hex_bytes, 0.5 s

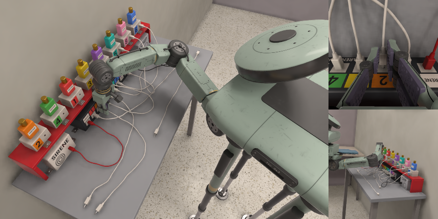R -268 844 637, -15 99 6, -40 0 -92, 13. Base. Camera 894, 0 80 60, 100 0 0

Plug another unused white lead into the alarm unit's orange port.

77880581A800800800FFF800800800
